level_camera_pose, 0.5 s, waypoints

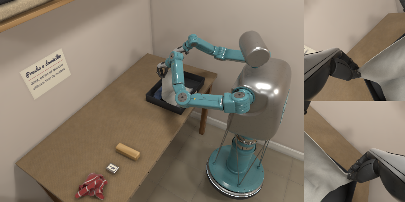R 139 954 1471, -3 100 2, -84 -4 55, 0, tips 15 37 125, 22 49 125, 4 49 126. L 24 954 1295, -3 100 1, 84 4 -54, 0, tips 16 -39 125, 22 -52 126, 4 -51 126. Base. Camera 2006, -4 68 74, 100 6 0
R535738618497600502416496555000t500500500i500500500m500500500 L506738574497600501584504446000t500500500i500500500m500500500 B500500500

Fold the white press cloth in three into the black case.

Rt501518494i498491496m500494497 Lt501482494i498513495m500506497
